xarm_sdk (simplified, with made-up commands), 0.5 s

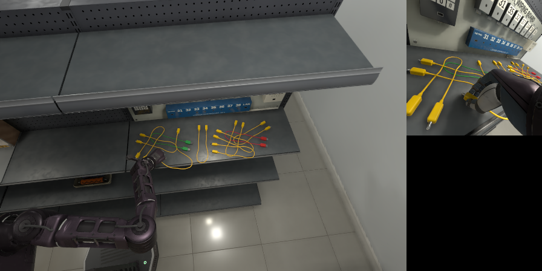R 334 -507 1076, 31 12 -94, 57 -82 8, 9, tips 13 29 104, 17 51 106, 4 50 106, -10 45 102, -23 46 92. Base. Camera -131 -629 2001, 48 -13 -87, -27 -96 -1
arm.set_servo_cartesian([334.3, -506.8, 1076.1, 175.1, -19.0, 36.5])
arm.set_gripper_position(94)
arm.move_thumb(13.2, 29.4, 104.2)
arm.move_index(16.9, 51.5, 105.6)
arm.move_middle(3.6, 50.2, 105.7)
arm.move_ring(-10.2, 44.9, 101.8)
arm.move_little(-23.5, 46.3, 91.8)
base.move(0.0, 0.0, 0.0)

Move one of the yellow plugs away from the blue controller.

arm.set_servo_cartesian([334.6, -506.4, 1063.8, 175.4, -19.0, 36.3])
arm.set_gripper_position(73)
arm.move_thumb(13.4, 27.9, 103.3)
arm.move_index(17.1, 53.4, 104.3)
arm.move_middle(3.4, 54.0, 104.6)
arm.move_ring(-10.2, 49.5, 101.8)
arm.move_little(-24.5, 53.5, 91.8)
